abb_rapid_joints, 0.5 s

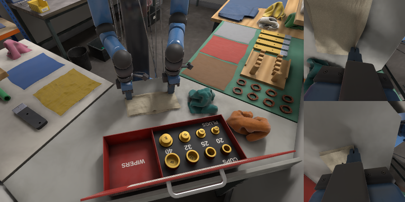R joints -4 -2 104 0 -102 103, 423 -190 15, 0 -1 -100, -99 15 0, 2. L joints -27 11 89 0 -100 -71, 456 21 15, 0 0 -100, -99 15 0, 2. Torso joints 687. Base. Camera 969 -246 625, -61 19 -77, 33 95 -2
T_ROB_R: MoveAbsJ [-4.4,-1.9,104.1,-0.4,-102.0,103.1], vmax, fine, tool0;
T_ROB_R: g_MoveTo 2.2;
T_ROB_L: MoveAbsJ [-27.4,10.7,89.0,-0.1,-99.5,-71.2], vmax, fine, tool0;
T_ROB_L: g_MoveTo 2.2;
Set_torso [686.8];
Set_base [0.0,0.0,0.0];

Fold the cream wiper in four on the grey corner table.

T_ROB_R: MoveAbsJ [-3.7,0.0,105.5,-0.1,-104.4,101.9], vmax, fine, tool0;
T_ROB_R: g_MoveTo 1.0;
T_ROB_L: MoveAbsJ [-26.9,11.4,91.5,-0.5,-100.9,-71.3], vmax, fine, tool0;
T_ROB_L: g_MoveTo 0.9;
